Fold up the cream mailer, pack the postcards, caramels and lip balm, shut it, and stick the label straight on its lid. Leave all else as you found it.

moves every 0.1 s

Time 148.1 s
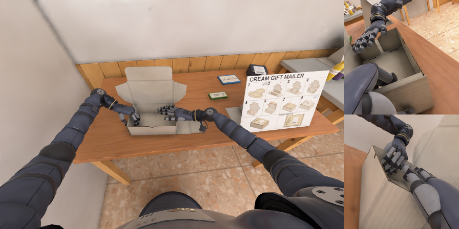C550 R497643352443582498422446531029t554604574i526643597m504654602r482644597l461623583e592610288 L444640345521592466402519491017t518470624i521439624m504437624r488437621l472438610e406599287 E493551

Rt500499501l500497504 L497520499
Rt499500500l499497505 Lt498489497
R498522498t501499501l499496505
Rt501500500l498496505 L497518499t499483494i500505499m500502499r500501500l501501499
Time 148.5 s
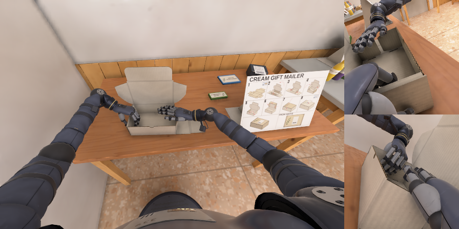C551 R497643352443582498422446531029t552605574i526643597m504654602r482644597l462623585e592610288 L443640345520592467402519491015t518469624i521440624m504438624r488437621l472438610e405599287 E493551

L497512499t501469487i499512496m500505498r500503499
Rl497497504 L497506499t503459479i499518493m500508496r500505499l501502499
Rt503499501 L498502500l501501500
Rl497496504 L498500500t505460478i500518492m500507497r500503499
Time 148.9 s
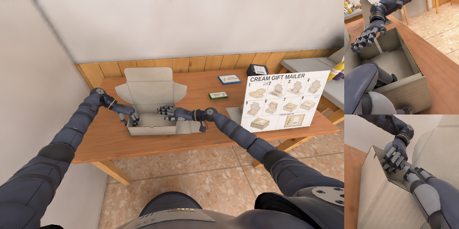C551 R497643351442582499422445530029t555604574i526643597m504654602r482644597l461624584e593610287 L443639344519591464402517491006t516465623i520444623m504443622r488442620l472440609e405598286 E493551

Rt503498501l496496504 L499499501t506460477m500507498r500503499l501501500
Rt503498501l496495505 L500499502t506461478i499516493l501502500
Rt502499500 Lt507460478i498517493
Rt503499500 Lr500501500l501502500
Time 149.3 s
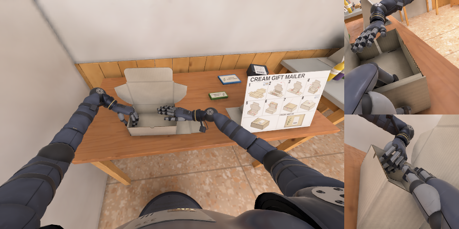C551 R497643351442582500422445529030t556604575i526643597m504654602r482644597l461623586e593611287 L443638343520590462402517490004t515464624i525446624m504445623r488444620l472441609e405598285 E493551

Rl496497503 L499501504t508460477i498517492l501502500
L499502503r500502500
Lt507459476i491517491m501504499l500502500
Rt502499500l497497502 Lt508459476
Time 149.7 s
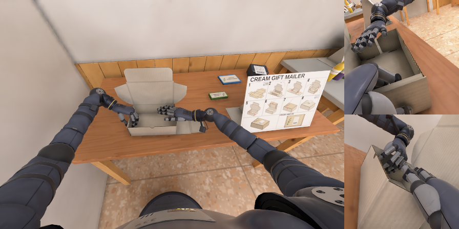C551 R497643351442582500422445529030t557603575i526643597m504654602r482644597l460623585e593611287 L443638343520590462402517490004t515464624i526446624m504445623r487444620l473442609e405599285 E493551

Rl497497502
Rt501499500l497496503 Lt509459476i495518490r501503499l500502499
Rt501500500l497496503
Rt501500500l497497502 L499503504t506471487i497513494m500503498r500502500l500501500
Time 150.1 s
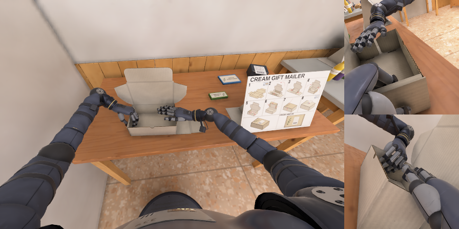C551 R497643351443582500422445529030t556604574i526643597m504654602r482644597l460623586e593611287 L443638343520590462402518490004t514464624i520446623m505445623r488445620l472443608e406598286 E493551

Rt501500500l497497501 L499507504t502493498i502503499m500501500r499500500l500500501
Rl497498500 L499511504t500501500i503499501m500499500r499498500l500498501
R501523499t502499500l498499499 L499514504t500502499i502497500m500497500r500497500l500497500
Rl498500498 L498517503t500502499i502496500m500496500r500495500
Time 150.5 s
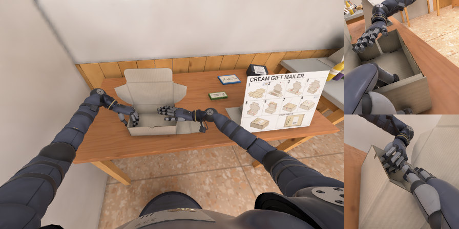C551 R497643352442582500422445529030t556604574i526643597m504654602r482644597l459623585e593611287 L444639344522591463402519490010t515468624i523444624m505443623r487443620l471441609e406599287 E493551

Rt501499500l498500497 L498520503t500501499i502496500m500496500l501497500
Rl498500497 L498521502i501498500m500499500l501496500
Rt501500500l498500497 L498522501
Rt500500501l499500498 L497523501t499500500i499500500m499496502r500497501l501499500
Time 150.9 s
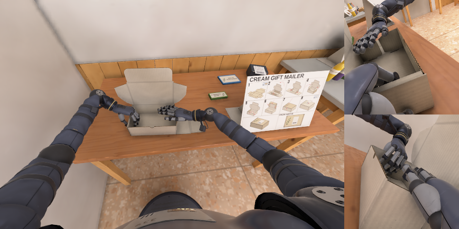C550 R497644351443582496422447532029t556604574i526643597m504654602r482644597l458624581e592610288 L444640345523592468403520490014t515470623i525441624m505441623r487440620l472436609e405599286 E493551

Rt500500501 Lt500495500i496499501m500497502r500503501
Rt500500501l500499501 Lt501488498i496502500m500499501
Rt502499501 Lt502482495i497506498m500503499l500501500
Rl501499502 Lt501486496i499504499
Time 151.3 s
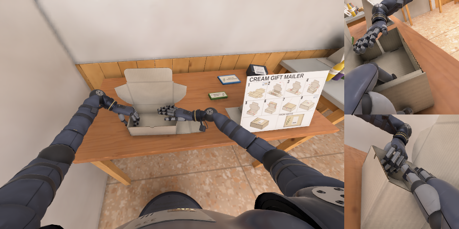C550 R497644351443582496422447532030t558603574i526643597m504654602r482644597l458624581e592610288 L443640345522592469402520491010t516467624i521444623m504440624r487442621l472437609e405600286 E493551

Lt501490497i500501500r500501500
Rt499500501l501499503 Lt500494499i500498501m500500501
Rt497501500 Lt500496499i500497501m500499501
Lt500496499m500498501
Rl500498503 Lt500499499i500496500m500497500r500497501l501498500
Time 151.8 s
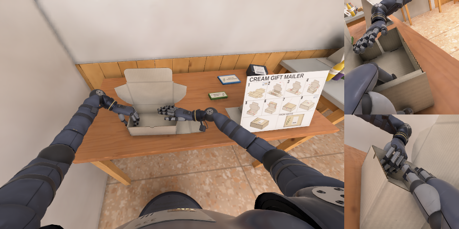C550 R497644352443582497422447532029t556604573i526643597m504654602r482644597l460624582e592610288 L443640345522592469402520491012t515468624i521442624m504440625r487443621l472437609e405599286 E493551

Rt499500501 L497521500t500503500i500493501m500494500r500492501l500496500
Rl500498503 L497520500t500505500i500492501m500494500r500490500l500494500
Rl500498503 L497517500t499505501e505496507
Rl500498503 L497512500l501495500e504495507
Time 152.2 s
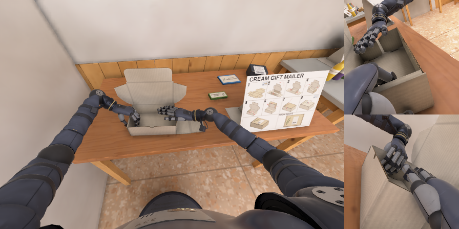C550 R497643351443582497422446531029t556604574i526643597m504654602r482644597l460624583e592610288 L443640345522592468403520490024t515472624i521434625m504434625r487434622l472432609e404599286 E493551

Rt499500501l500498504 L496507500t500502500
L497503500
Rt499499501l499496505 L498500501
Rt498500501 L498498502
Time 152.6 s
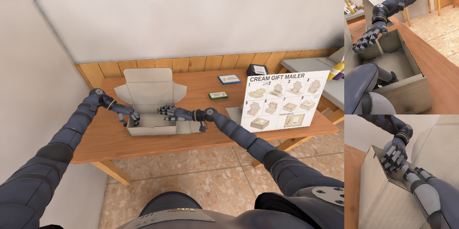C551 R497643351443582498422446531030t557604574i526643597m504654602r482644597l461625583e593610287 L443638343522590463402519489026t515474624i521433625m504433625r487433621l472429609e404598285 E493551

Rt498500500 L498498503
Rt498500500l499496504 Ll501500499
Rt498501500l498497504 Ll501501499
Rl498497504
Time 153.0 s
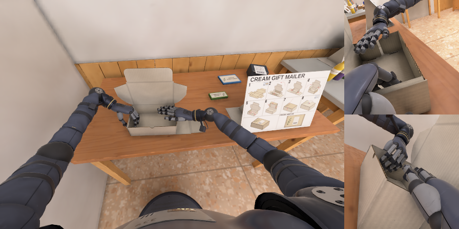C551 R497643351443582498422446531029t553605574i526643597m504654602r482644597l461623585e593610287 L443637343522589460403519488026t515474624i521433625m504433625r487433621l473429609e405597286 E493551

Ll500501500
Rt501499500l498495505
Rt501499501l499494507 Ll499501501
Rt502499501l499493507 L499496503502500501500t500496500i500504500m500504500r500504500l499500501
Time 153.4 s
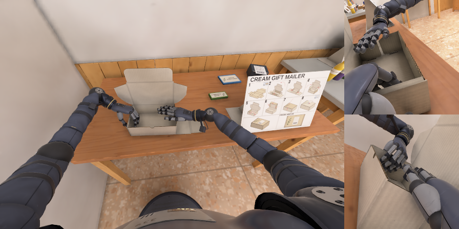C551 R497643351443582500422445530029t554605574i526643597m504654602r482644597l460623585e593610287 L443637343522589460403519488026t515474624i521433625m504433625r487432621l473429609e405597286 E493551

Rl499493507 L500485503506501503500r501500500
Rl498497502 L500479503509501503500t500496500l500499500
Rl498498501 L499480503510501500500t500497499i500502499m500500499r500501500l500501500
Rt500500501l498499500 L497485505511500496500t501485496i500508498m500504499
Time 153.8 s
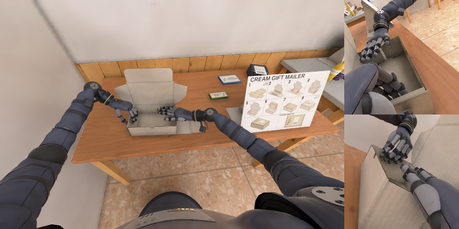C551 R497643351443582499422446530030t557604574i526643597m504654602r482644597l460621587e593610287 L443629343519594471402517492018t515470624i521437625m504436625r488433622l473429609e400597283 E493551

L495490508511499492500t502476492i500513496m500506498r500503499
Rl499498502 L494493510511498490500t500503501i500498501m500500501r500502500l500503500
L493493510511498490500t499509503l500505500
R501522499t498500500l500498502 L493493510512498490500t499511503l500504500
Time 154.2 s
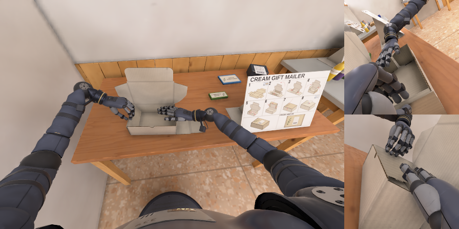C551 R497643351443582498422446531030t558603574i526643597m504654602r482644597l460621586e593610287 L441623347531594489405531494013t516465623i521438625m504437625r487436621l472432609e397599278 E493551

Rt497501500 L494494510512498489500t499505501
L495496508508499491500t500501500
Rt498501500l499499502 L497500505503499496500
Lt500499500
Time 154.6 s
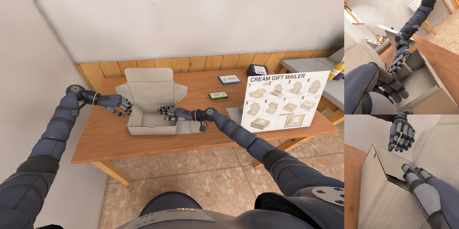C551 R497643351443582498422446531029t555605573i526643597m504654602r482644597l460622586e593610287 L439621349542591502409542496018t515470624i521437626m504437625r487436622l472435609e396601275 E493551

Rt499500501 L500502503500500500500
Rt500499501l499499502
hold
R501522498 L502504503t500508500i500492500m500492500r500492500l500492500
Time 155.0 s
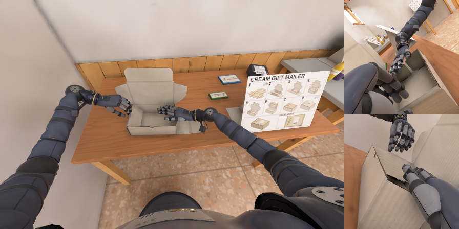C551 R497643351443582499422446530029t554605574i526643597m504654602r482644597l461625582e593610287 L439621349542591502410542497018t515469624i521437626m504437625r487436622l472434609e396601275 E493551

Rt499500501 L505505501t500517500i500483500m500484500r500489500l500487500
Rt501499501l498495505 L507505500499499500500t500518500i500482500m500483500r500483500l499483500
L507504500m500488500r500487500l500488500
Rt500500501 L507504500
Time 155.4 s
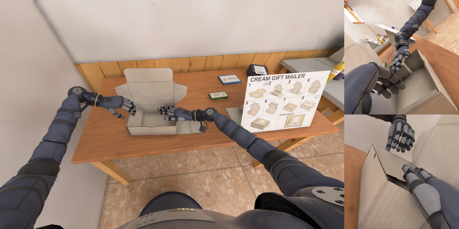C551 R497643351443582498422446531029t554604574i526643597m504654602r482644597l460623585e593610287 L442622348542591502410542496054t515487625i521418626m504419625r487419622l472416610e396603274 E493551

Rt499500500 L507505500500499500500
Rt501500500l498497503 L507506500
Rt501499500 L506507501
L506509502
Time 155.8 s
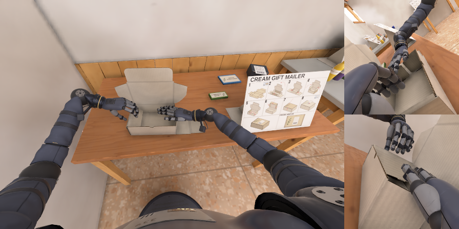C551 R497643351443582498422446531029t555604574i526643597m504654602r482644597l460622585e593610287 L445624347542591503410542495056t515488625i521418626m504418625r487417622l472416610e397604272 E493551

Rt501499501l499498502 L505509502499499500500
L505509501
Rt502499501 L505508501
L505506502
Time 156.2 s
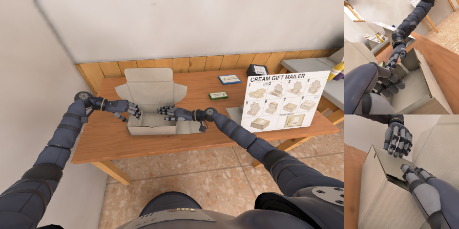C551 R497643351443582498422446531030t556604574i526643597m504654602r482644597l460622585e593610287 L447627346542591503410542494056t515489625i521418626m504418625r487417622l472416610e398606271 E493551

hold
L501503502
Rt499500500
Rl498498503 L501503503
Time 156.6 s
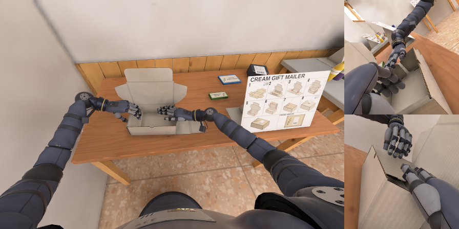C551 R497643351443582498422446531029t556604574i526643597m504654602r482644597l460622585e593610287 L447627346542591503410542494057t514490624i521418626m504418625r487417622l472416610e398606271 E493551

L501504504498501501500t501498500i500508500m500509500r500508500l500507500
Rt499500500 L500506504494503502500i500512500m500512500r500512500l500510500
L499508504491503504500i500512500m500512500r500512500l500510499
L500510503490502506500t500493500i500499500m500498500r500503500l500503499
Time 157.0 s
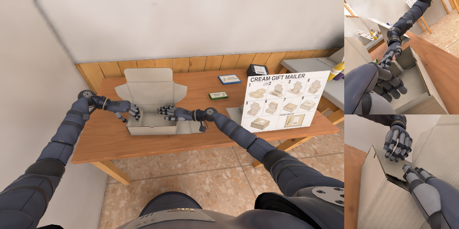C551 R497643351443582498422446530028t553605573i526643597m504654602r482644597l460624584e593610287 L447629346538592493408538493044t515488624i521429626m504430625r487429622l472426609e399604274 E493551

L499510503490501507500t501476496i500506498m500502498r500501500l500502500
Rt501500501 L498510502489501506500t503461489i500515495m500506497r500502500l500503500
L499510503488501506500t505455483i500522493m500512496
Rt500500501 L501510503488501505500t505463485i500516495
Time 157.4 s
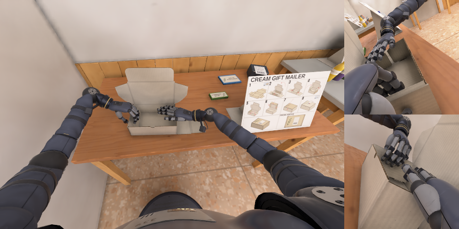C551 R498643351443582499422446530029t555605574i526643597m504654602r482644597l459624584e594610287 L445633345529593477404527489011t517464620i521440622m504436622r487431622l472429609e402601280 E493551

R503522498t501499501l499497504 L505510503489502504500t503468486i499516495m500509498r500506500l500505500
Rt501498501l500497504 L506509503490502503500t501480493i499511497m500506500r500507500l500507500
Rt502498501l500497504 L506507504492501503500t500488496i500506499m500502501
Rt501499500 L507507503t499495499i500501500m500498502
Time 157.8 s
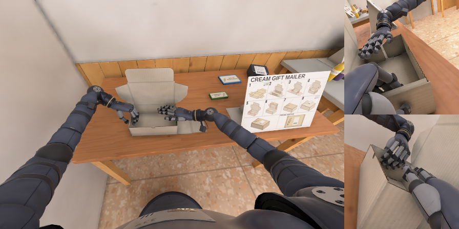C551 R498643352443582499422446530029t554604574i526643597m504654602r482644597l460625583e594610287 L444634345524591465403521488005t517462620i521443623m504441622r487437622l472435609e405598285 E493551

Rt502499500 Lt498501501i500497501m500496502
Rt503499500l499495506 Lt497505502i500496501m500495502
Lt498505502i500495502
L502504502t498504501i500496501m500497501
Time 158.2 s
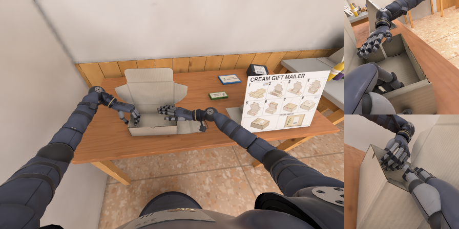C551 R497643351443582499422446530030t556604574i526643597m504654602r482644597l461624584e593610287 L445635344523590464403520488019t515470623i521438624m504436624r487437622l472436609e405598285 E493551

R500523496l499494506 Lt500501501m500498501r500501500
Rt501499500l498495505 Lt501499500i500500501m500501500l500503500
Rt499500500l498495505 L499503503498500500500t502489498i500505499m500504499r500502499
Rt498501500l498496503 L498505503496501501500t503475491i500513496m500508497r501504499
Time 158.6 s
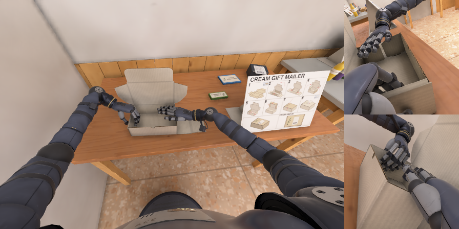C551 R497643351443582498422446530029t554604574i526643597m504654602r482644597l461622586e593610287 L445636344523590463403520488015t515468623i521439624m504438624r487438621l472438609e405598285 E493551

L497506502495501501500t505463483i499519492m501510496r501506498l500502500
Rt498501500l498497503 L498504502t505465482i499517493m501508497l500502500
Rl498496503 L499504502t505468483i499516494m500507498r500504499l501503499
Rt499500500l498497503 L498506501t505468483i500517493m500507498l501504499
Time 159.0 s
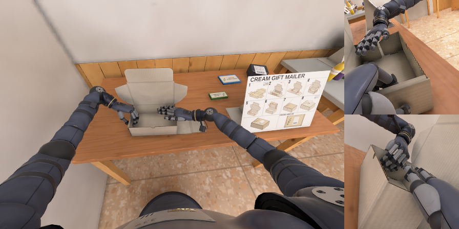C551 R497643351443582498422446531028t552606573i526643597m504654602r482644597l460620587e593610287 L444636344522589460402519489004t515462622i519444623m504443623r488443620l473440609e406597287 E493551

L498507500t505467482i500518492m500508497
Rt500500501 Li500519492r500503499l500501500
Rt499500501 Lm501508497r500504499
Rt499500501l499498503 Ll500501500
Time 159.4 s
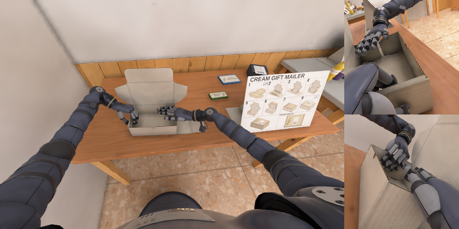C551 R497643351443582498422446531028t552606574i526643597m504654602r482644597l460621587e593610287 L444636344522589460402519490003t515462622i520444624m505443623r487443621l472441609e406597287 E493551

Rt500499501 L498508501
R501522498l500498502
Rt502498501l499499502
Rt500499501l499499501
Rt499500500
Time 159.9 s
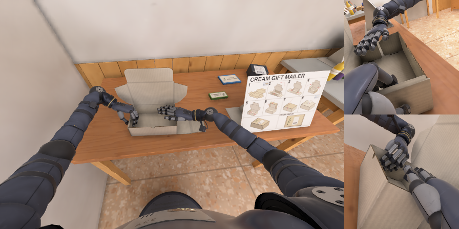C551 R497643351443582499422446530029t552605574i526643597m504654602r482644597l460625583e593610287 L444636344522589461402519490003t515462622i520444624m505443623r487443621l472441609e406597287 E493551

Rt499501500l499495505 L498508500498498500500m500509496r501505498
Rt499501500l498496504
Rt498501500l499494506
Rt500499500l498497502
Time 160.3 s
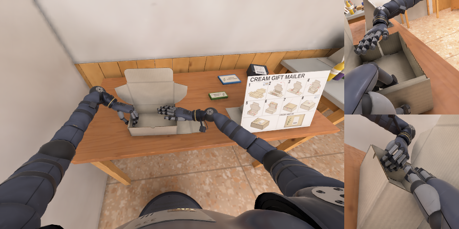C551 R497643351442582500422445529028t551606574i526643597m504654602r482644597l460623585e593611287 L444636344521589460402519490003t515462622i520444624m505444623r488443621l472441609e406597287 E493551

Rt501499500 L497508500
Rt501499500 L496508500
Rt500500501l498498501
Rt499501500l498498501 L498507500
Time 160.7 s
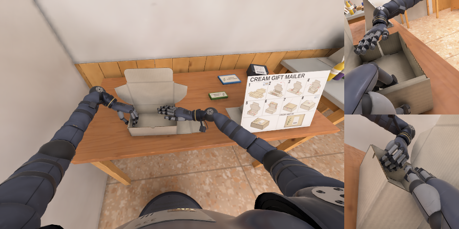C551 R497643351442582500422445529028t550606574i526643597m504654602r482644597l460623586e593611287 L443636344521589460402519490003t515462622i520444624m505444623r488443621l472441609e406597287 E493551

Rl498498500 L498508500t505468483m500509495
Rt499500500l499498500 L497510500
Rt501499501l499494504 L496511500
Rl499498500 L497512500
